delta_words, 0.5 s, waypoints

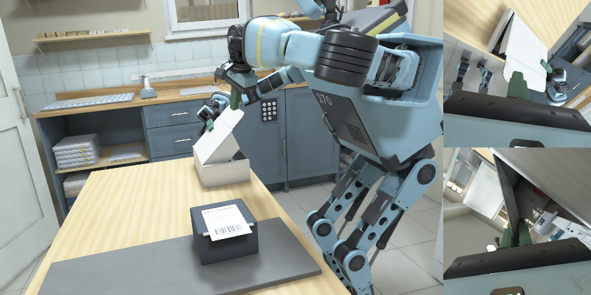R -55 283 1085, 6 16 -99, 66 74 16, 10. L 23 176 946, -18 91 38, -54 -41 73, 0. Base. Camera 1220, -3 31 95, 100 9 0

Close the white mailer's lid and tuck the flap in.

R down 1 away 1 tipaway 0 close 9 L left 19 down 7 away 107 tipnear 17 cw 16 tipleft 11 B500500500
